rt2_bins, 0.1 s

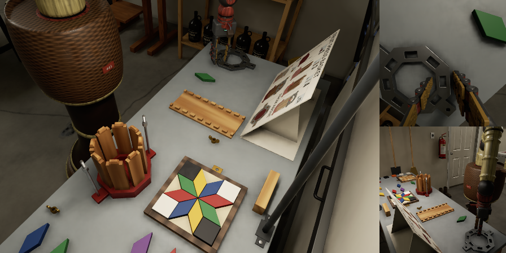R 492 405 25, 0 0 -100, -70 -72 0, 45. Base. Camera 908 -548 719, -33 57 -75, 84 53 3

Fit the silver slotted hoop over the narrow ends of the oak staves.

0 128 128 127 128 128 128 167 128 128 128
